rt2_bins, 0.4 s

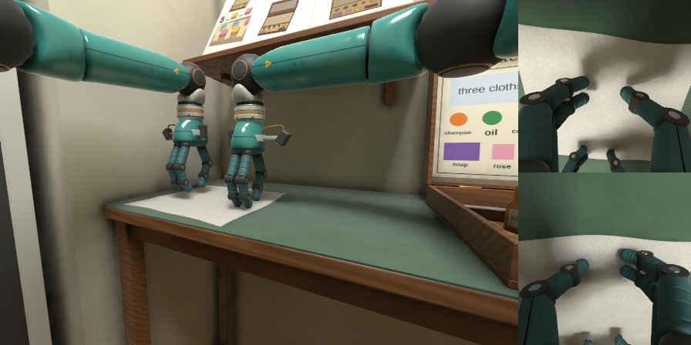R 598 18 17, -1 1 -100, -90 44 1, 37, tips 0 -28 145, 12 26 146, -12 27 146. L 676 155 32, -1 -1 -100, 89 -45 0, 38, tips 0 28 145, 12 -27 146, -12 -27 147. Base. Head 0 7. Camera 181 0 116, 99 0 -12, 0 -100 0

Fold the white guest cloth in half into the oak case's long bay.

0 123 120 128 128 128 128 175 128 128 128 128 129 128 128 128 128 128 128 128 128 128 128 179 128 128 128 128 128 128 128 128 128 128 128 128 128 128
